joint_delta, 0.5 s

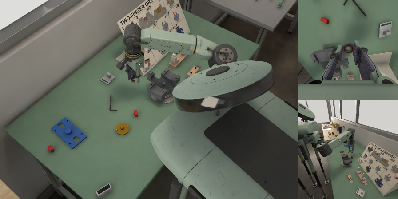R joints 74 109 -70 115 -65 98 -45, 621 -83 128, 1 0 -100, 100 2 1, 29. Torso joints 609. Base. Camera -106 454 1173, 45 -39 -80, -65 -76 0

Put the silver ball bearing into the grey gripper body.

R679477543553518531422490 B500500500
